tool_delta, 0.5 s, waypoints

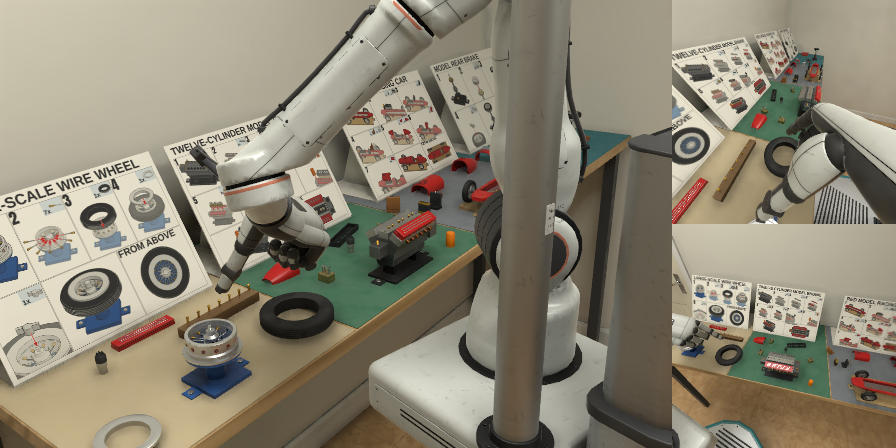R -147 490 1026, -40 86 31, 63 1 77, 96, tips 21 -14 176, 22 145 177, 9 62 105, -14 57 94, -30 55 84. Base. Camera 641, -2 38 92, 100 5 0

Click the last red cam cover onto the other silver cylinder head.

R500501500500500500501t499500500i500501500m500500500r500500500l500500500 B498525500
